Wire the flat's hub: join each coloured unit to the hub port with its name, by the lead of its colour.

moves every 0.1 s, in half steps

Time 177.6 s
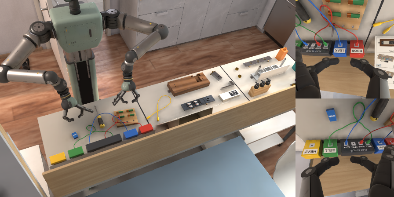C550 R414842483538580454583492555025t500478629i523600632m500520631r477601630e313784517 L493839518511580442597504525025t500522629i523398629m500480631r477397629e538765610

B500541501
B500550501
B500557501
B500560500
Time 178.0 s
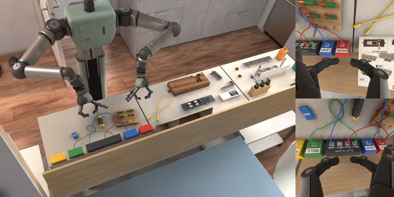C550 R433842491537580454583493555025t500478629i523600632m500520631r477601630e333784525 L512840526511580441597505525025t500522629i523398629m500480631r477397629e557765619

B499564501
B499565501
B500566501
B500563500
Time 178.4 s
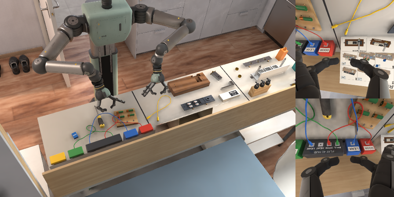C550 R463842504538580454583493555025t500478629i523600632m500520631r477601630e358784536 L541840540511580441597505525025t500522629i523398629m500480631r477397629e583765630

B500560501
B500553501
B500546501
B499538500
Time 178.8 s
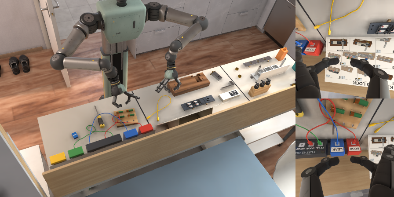C550 R485842514537580454583493555025t500478629i523600632m500520631r477601630e381784546 L563840549511580441597505525025t500522629i523398629m500480631r477397629e605765641

B499528500
B500517500
hold
hold
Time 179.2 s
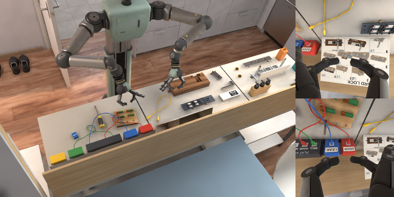C550 R490842516537580454583493555025t500478629i523600632m500520631r477601630e388784550 L569840552511580441597505525025t500522629i523398629m500480631r477397629e613765644

hold
hold
hold
hold
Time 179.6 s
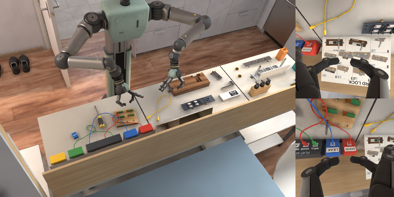C550 R489842516538580454583493555025t500478629i523600632m500520631r477601630e388784549 L568840551511580441597505525025t500522629i523398629m500480631r477397629e613765644

hold
hold
hold
R498486500502502500500 L496480500502504500500
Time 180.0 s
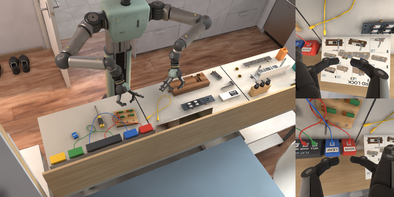C550 R489842516538580454583493555025t500478629i523600632m500520631r477601630e388784549 L568840551511580441597505525025t500522629i523398629m500480631r477397629e613765644

R502470498502504500500 L494464497506512497500
R510452485506508501500e528456480 L480454488513526494500
R516442470510512503500e543432474 L463458476519540494500
R526444452512516502500e557426475 L447480462524550495500
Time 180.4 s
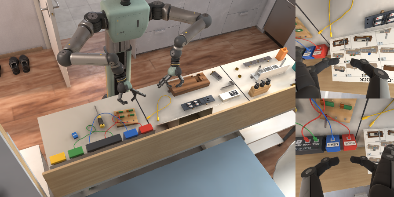C550 R491833512535583455586491550025t500478629i523600632m500520631r477601630e394775546 L563832549503585447600500507025t500522629i523398629m500480631r477397629e611759640

R531460444514518502500e564434476 L434510454524556495500
R532472437515520504500e568438483 L427538449520560498500
R532482437513520504500e573444487 L425556451516558500500
R535490439510518503500e575452491 L428566453512556502500
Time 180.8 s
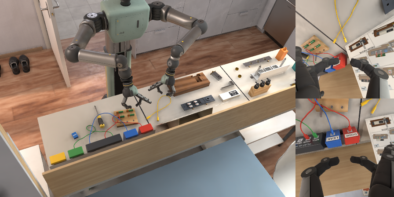C550 R499826496525588461593489535025t500478629i523600632m500520631r477601630e408762542 L545841537484593466591501459025t500522629i523398629m500480631r477397629e601760623

R531500446508516503500e572462495 L432574458511552505500
R526508450508514503500e570478497 L437582462507548505500
R525514455506514503500 L441584463505544505500
R523526461506512501500 L448590468503538508500
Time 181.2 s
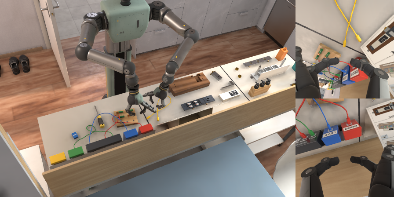C550 R505829485519591464597489523025t500478629i523600632m500520631r477601630e423756541 L531859528470593481571508430025t500522629i523398629m500480631r477397629e587768608

R518536468504510501500 L454594473501534508500
R513540476502508502500 L465590480500524504500
R509536489 L476574487498512502500
R502526498500502500500 L488548498
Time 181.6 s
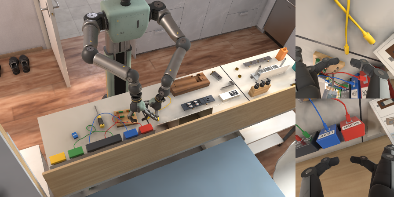C550 R508838480516592465598490518025t500478629i523600632m500520631r477601630e432760541 L524878523464592486559511420025t500522629i523398629m500480631r477397629e574780600

R500514502 L496524502
L499508504
hold
hold
hold
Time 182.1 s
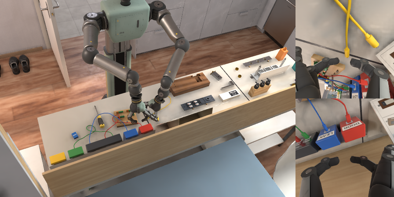C550 R508839480516592465598489518025t500478629i523600632m500520631r477601630e432762541 L524880524464592486559510420025t500522629i523398629m500480631r477397629e573782600

hold
hold
R501498506 L502496504
L505496505
R501498506 L502498504
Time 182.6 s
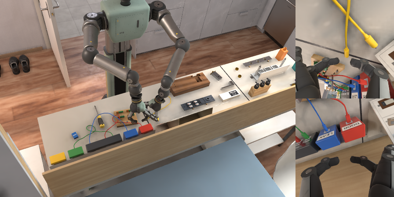C550 R508839480516592465598489518025t500478629i523600632m500520631r477601630e432762541 L525880524464592486559510420025t500522629i523398629m500480631r477397629e574782600

hold
hold
hold
L500502504
L501504506
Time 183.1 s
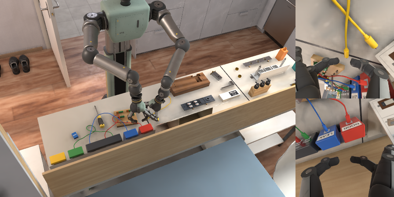C550 R508839480516592465598489518025t500478629i523600632m500520631r477601630e432762541 L525881524464592486559510420025t500522629i523398629m500480631r477397629e573782600

L501506506500502500500
L501506506
L499508506
L501508506
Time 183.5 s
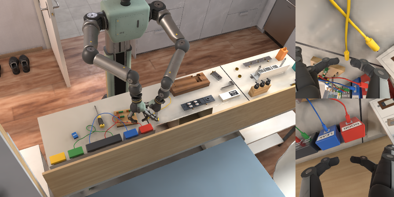C550 R508839480516592465598489518025t500478629i523600632m500520631r477601630e432762541 L525882524464592486558510419025t500522629i523398629m500480631r477397629e573783600

L500506504
L500506504
L500508504
L500508504
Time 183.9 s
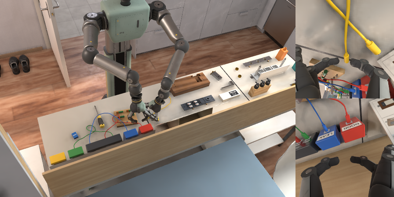C550 R508839480516592465598489518025t500478629i523600632m500520631r477601630e432762541 L525884525464592486558510419025t500522629i523398629m500480631r477397629e573784600

L499508504
L500508502
L500508502
L500508504
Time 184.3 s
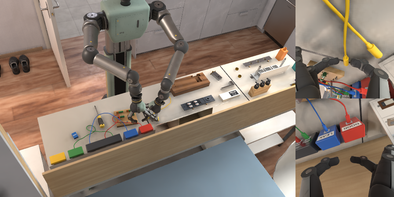C550 R508839480516592465598489518025t500478629i523600632m500520631r477601630e432762541 L525886524464592486558510419025t500522629i523398629m500480631r477397629e572786600

L499508504
L498508502
L500498504
hold
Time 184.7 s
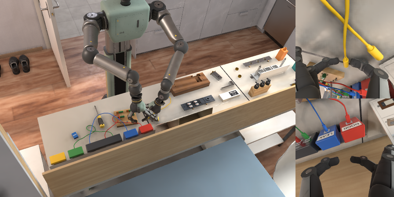C550 R508839480516592465598489518025t500478629i523600632m500520631r477601630e432762541 L525887525464592486558510419024t500522628i523398629m500480631r477397629e572786600

hold
L498498502
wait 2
L499500504
Lt500499501m500502500
Lt500496501m500505500
Lt500496500m500505500
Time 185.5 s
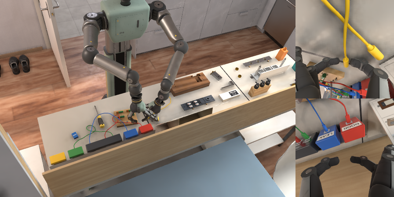C550 R508839480516592465598489518025t500478629i523600632m500520631r477601630e432762541 L525887525464592486558510419023t500521629i523398629m500480631r477397629e572786600

Lt500496500m500505500
Lt500497500m500505500
Lt500497500m500505500
Lt500497500m500505500
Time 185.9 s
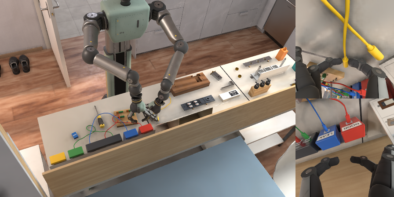C550 R508839480516592465598489518025t500478629i523600632m500520631r477601630e432762541 L525887525464592486558510419012t500517629i523398629m500487631r477397629e572786600

Lt500497500m500505500
Lt500500499i500500501m500503498r500501501
Lt500498498i500502502m500506496r500503503
Lt500495497i500506505m500509494r500506505
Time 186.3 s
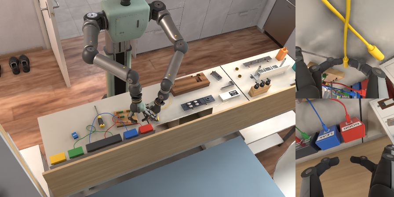C550 R508839480516592465598489518025t500478629i523600632m500520631r477601630e432762541 L525887525464592486558510419009t500516629i523398629m500489631r477398630e572786600

L500500502t500497498i500506505m500506496r500507506
Lt500499499i500506505m500502498r500507505
Li500506505m500502499r500506505
Li500507505r500505503
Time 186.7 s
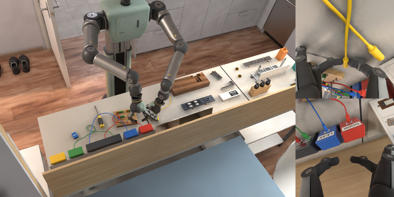C550 R508839480516592465598489518025t500478629i523600632m500520631r477601630e432762541 L525888525464592486558510419009t500516628i523404635m500489630r477406637e572787600

Li500507505m500503499r500505503
Lt500497499m500504498r500504503
R500498504 L500496504t500495498i500507504m500508496r500505503
R501494512 L503486508498500500500t500490495i500506504m500515491r500503502
